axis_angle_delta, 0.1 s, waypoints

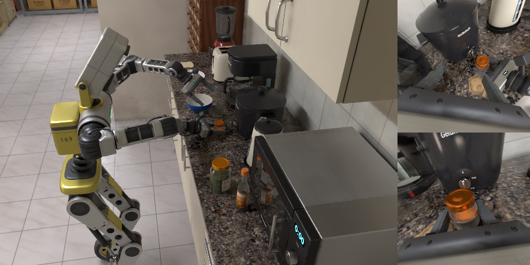R 623 128 28, 94 17 -28, 18 -98 1, 58. L 570 222 169, 70 -32 -64, -65 -65 -40, 90. Camera 252 -1388 1042, 14 82 -55, 99 -17 0

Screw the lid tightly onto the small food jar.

right position: 0.0 0.0 -0.1; rotation: 0.57 0.34 0.75 0.2; gripper: 8.2
left position: 0.0 0.0 0.0; rotation: 0.63 0.20 -0.75 0.3
